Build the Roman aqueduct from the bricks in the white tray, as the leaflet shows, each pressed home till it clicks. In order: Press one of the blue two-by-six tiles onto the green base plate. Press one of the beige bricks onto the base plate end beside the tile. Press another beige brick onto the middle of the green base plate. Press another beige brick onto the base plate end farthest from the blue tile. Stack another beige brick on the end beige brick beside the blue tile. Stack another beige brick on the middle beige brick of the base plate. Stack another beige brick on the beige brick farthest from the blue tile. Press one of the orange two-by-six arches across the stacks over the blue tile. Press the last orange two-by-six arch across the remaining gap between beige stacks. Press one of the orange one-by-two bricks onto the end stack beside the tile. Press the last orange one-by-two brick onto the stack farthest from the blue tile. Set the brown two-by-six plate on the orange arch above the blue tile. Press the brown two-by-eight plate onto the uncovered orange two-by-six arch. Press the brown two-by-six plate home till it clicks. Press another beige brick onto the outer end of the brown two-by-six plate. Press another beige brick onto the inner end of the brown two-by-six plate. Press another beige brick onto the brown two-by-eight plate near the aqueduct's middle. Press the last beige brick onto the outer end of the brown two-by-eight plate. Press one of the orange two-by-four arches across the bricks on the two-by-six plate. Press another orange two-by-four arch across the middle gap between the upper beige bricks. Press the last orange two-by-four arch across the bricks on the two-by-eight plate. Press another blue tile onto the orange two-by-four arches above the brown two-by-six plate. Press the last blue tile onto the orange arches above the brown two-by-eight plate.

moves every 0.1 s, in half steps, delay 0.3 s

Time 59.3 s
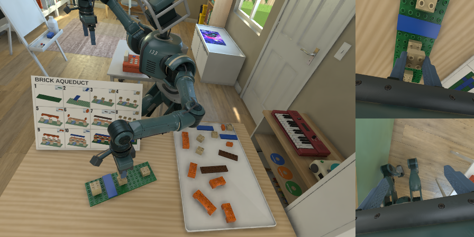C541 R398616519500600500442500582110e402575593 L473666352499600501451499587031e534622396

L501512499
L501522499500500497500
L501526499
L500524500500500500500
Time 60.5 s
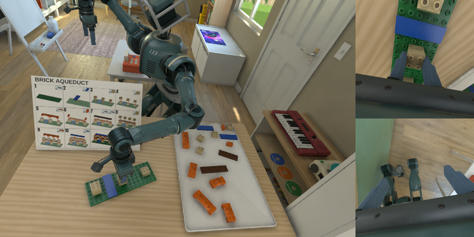C541 R398616519500600499442500582110e402575593 L474673352500600501451499587031e534624396

L503528500
hold
hold
L503516500501500499500
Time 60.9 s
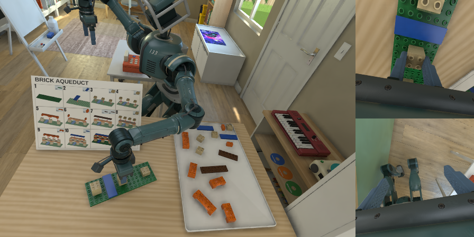C541 R398616520500600499442501582110e402575593 L474674352500600500451500587031e534624396

L501504499501500499512
L500502500
hold
hold
L500494500
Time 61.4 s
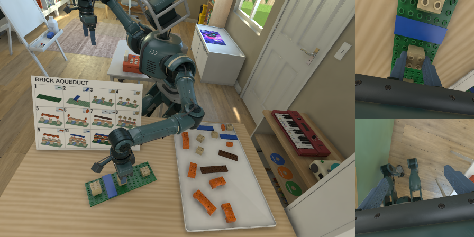C541 R398616519500600499442500582110e402575593 L474674352500600500451500587031e534624396

L500474500
L504452501
L524454515500494500500
L550470528500488500500
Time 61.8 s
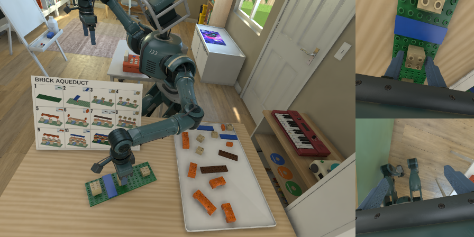C541 R398616519500600500442500582110e402575593 L474674352500600501451499587043e534624396

L573480542500484500500
L589484551501482501500
L598490557501480501500
L601496559500480500500
